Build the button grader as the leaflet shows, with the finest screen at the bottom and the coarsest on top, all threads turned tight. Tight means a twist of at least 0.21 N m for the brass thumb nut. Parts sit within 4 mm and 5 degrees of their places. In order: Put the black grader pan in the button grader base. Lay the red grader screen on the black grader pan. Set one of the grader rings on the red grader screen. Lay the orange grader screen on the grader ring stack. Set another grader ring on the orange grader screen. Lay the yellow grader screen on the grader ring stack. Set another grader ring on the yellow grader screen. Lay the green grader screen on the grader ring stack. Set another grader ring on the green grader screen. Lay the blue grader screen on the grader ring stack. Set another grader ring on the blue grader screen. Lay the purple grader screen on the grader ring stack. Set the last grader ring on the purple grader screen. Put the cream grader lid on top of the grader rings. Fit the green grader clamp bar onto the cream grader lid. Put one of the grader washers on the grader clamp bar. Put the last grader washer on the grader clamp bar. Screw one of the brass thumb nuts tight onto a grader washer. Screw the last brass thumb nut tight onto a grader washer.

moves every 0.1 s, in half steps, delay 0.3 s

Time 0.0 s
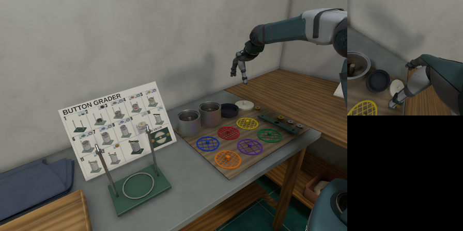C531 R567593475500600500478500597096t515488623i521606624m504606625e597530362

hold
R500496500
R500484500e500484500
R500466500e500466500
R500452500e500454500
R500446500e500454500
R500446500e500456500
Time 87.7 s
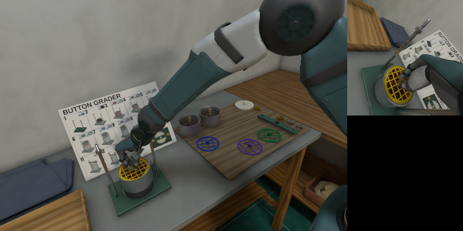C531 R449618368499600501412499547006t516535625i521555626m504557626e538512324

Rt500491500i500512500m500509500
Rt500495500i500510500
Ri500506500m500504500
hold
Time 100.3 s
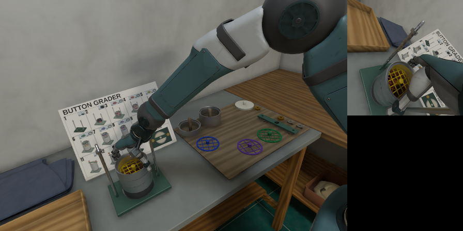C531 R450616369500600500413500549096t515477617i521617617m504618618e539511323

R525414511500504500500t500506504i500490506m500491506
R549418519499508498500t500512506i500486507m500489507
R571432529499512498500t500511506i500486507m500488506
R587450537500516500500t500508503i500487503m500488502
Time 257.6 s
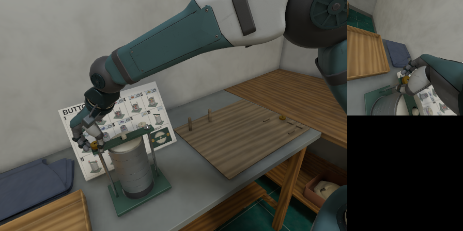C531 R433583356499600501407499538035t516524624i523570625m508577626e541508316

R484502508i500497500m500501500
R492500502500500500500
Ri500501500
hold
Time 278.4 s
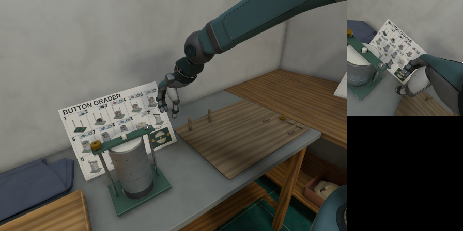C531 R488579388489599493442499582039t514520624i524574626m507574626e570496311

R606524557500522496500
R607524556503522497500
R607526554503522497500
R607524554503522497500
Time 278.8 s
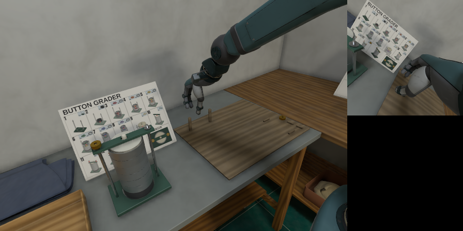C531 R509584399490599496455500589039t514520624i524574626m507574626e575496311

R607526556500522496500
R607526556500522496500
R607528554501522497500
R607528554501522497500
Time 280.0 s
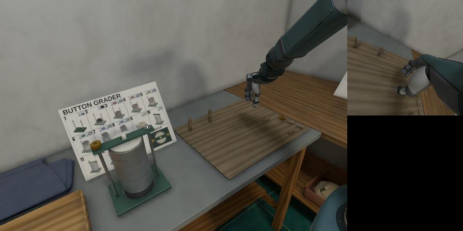C531 R571602431496600500500500600039t514520624i524574626m507574626e581500328

R603542552501516497500
R600546551501514497500
R597552548500512496500
R593556545501512497500
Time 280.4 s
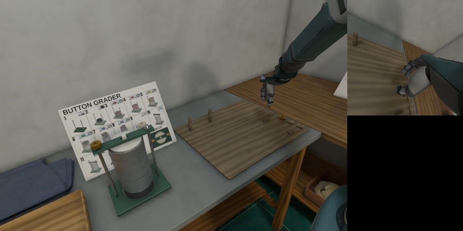C531 R591609441497600500512501599039t514520624i524574626m507574626e586505339

R580564540501510497500
R563568532501508497500
R538562520
R519548509
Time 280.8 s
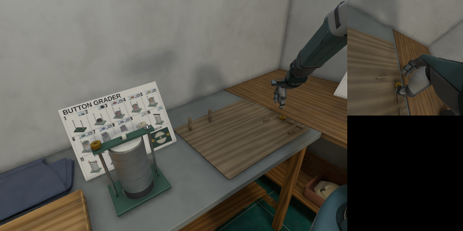C531 R610620451499600500521501598039t514520624i524574626m507574626e594513351

R505526502
R502510499
R500502500
hold
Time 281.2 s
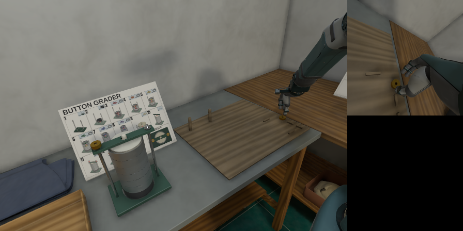C531 R617632455500600500523500597039t514520624i524574626m507574626e598522360

hold
R500512500
R501522502
R501530502
R501530502t501502500i500498500m500499500
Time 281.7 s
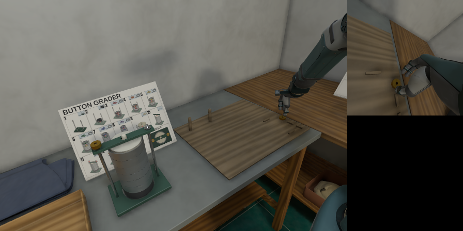C531 R617632455500600500523500597039t514520624i524574626m507574626e599523360

R500530500t501506499i500496499m499497499
R500526500t501501500i500498500m500499500
R500516500t500500501i500499500m500499500
Rt500499500
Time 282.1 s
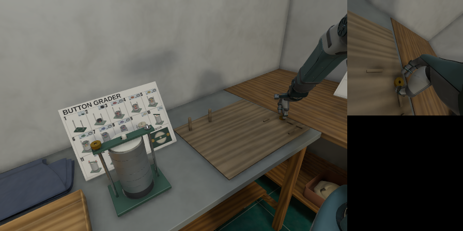C531 R618638455500600500523500597039t515520624i524574626m507574626e599526363

Rm500499500
Rt500506500i500494500m500495500
Rt500504500m500495500
Rt500504500i500494500m500494500
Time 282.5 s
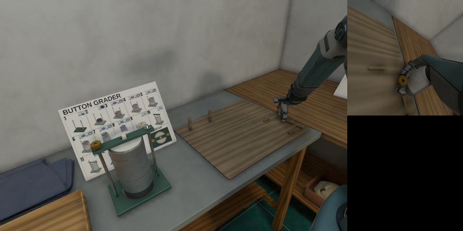C531 R618642455500600500523500597035t515522624i524571626m507572625e600528364

Rt500505500i500494500m500494500
Rt499500500i500494500m500499500
Rt500502499i500498499m500498499
Rt501508498i499497499m500496498
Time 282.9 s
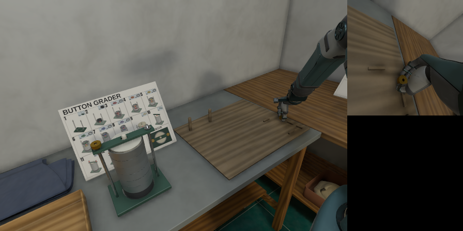C531 R618641455500600500523500597026t515526624i524565626m507567626e600528364

Rt502514496i499496498m499494497
Rt502515496i499494498
Rm500493498
Rt501513497i499493498
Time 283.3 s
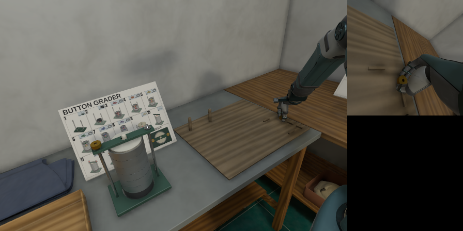C531 R618642455500600500523500597024t515526624i524563626m507565625e600528364

hold
hold
hold
hold
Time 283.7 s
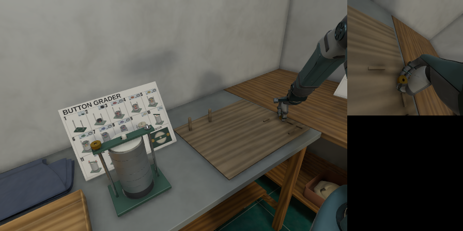C531 R618642455500600500523500597022t515527624i524563625m507565625e600528364

hold
R501500497
hold
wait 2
R497480499
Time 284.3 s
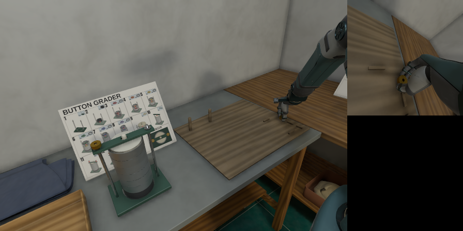C531 R618642455500600500523500597022t515527624i524563625m507565625e600528364

R494456496
R477432489500496500500
R458420480500492500500
R437420469500490500500
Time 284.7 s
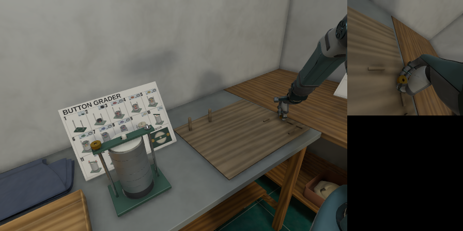C531 R617639455500600500523500597023t515527624i524563625m507565626e599527364

R423426463500488500500
R415434460498486501500
R412440457498484501500
R407444457498484501500
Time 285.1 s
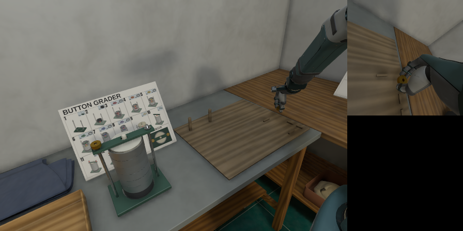C531 R608623450500600501518499598022t515527624i524563625m507565626e595517355

R405446456498482501500
R404450454498482501500
R402452455500480500500
R401454453500480500500
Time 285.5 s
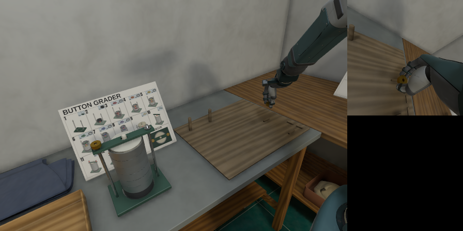C531 R590611441500600500507500600022t515527624i524563625m507565626e588507343

R399456454498480501500
R399456454498478501500
R397458453500478500500
R397458453500476500500
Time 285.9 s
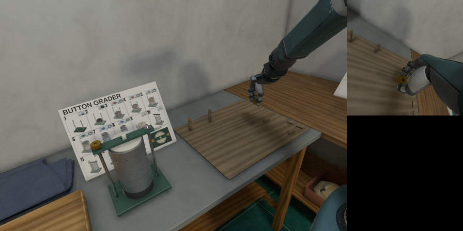C531 R571601431501600501493499600022t515527624i524563625m507565626e582500330

R396460451498476501500
R396462451498476501500
R396462451498476501500
R396462451499476503500
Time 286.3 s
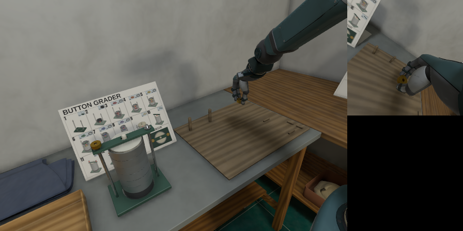C531 R551592421501600501476500597022t515527624i524563625m507565626e579497320

R394462452501476502500
R393464450500474500500
R393464450498474501500t502513497i498493498
R393466450498476501500
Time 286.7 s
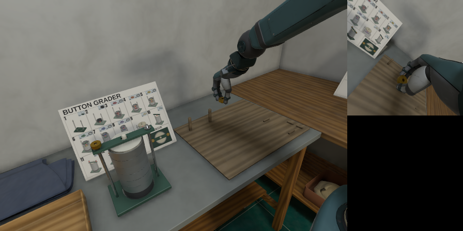C531 R531585411500600500460500592022t515527624i524563625m507565626e578496313

R395466449498476501500
R394468447500474500500
R393468448501474502500
R393470448501476502500
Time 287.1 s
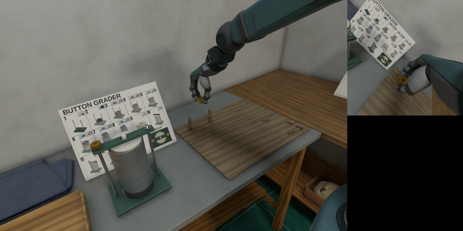C531 R511577401500600500444500583023t516527624i524563625m507565625e576495310

R392474446498478501500
R392480446498478501500
R394486447501478502500
R408498454501480502500
